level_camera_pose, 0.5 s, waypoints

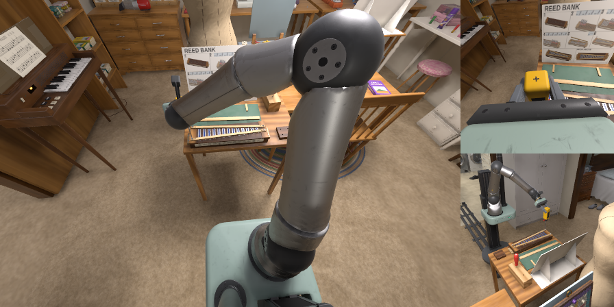R -189 427 531, -23 49 84, 97 0 26, 42. Camera 1447, 0 82 57, 100 0 0
R453607383477549584597500526042

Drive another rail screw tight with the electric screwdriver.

R453608383477549584597500526025
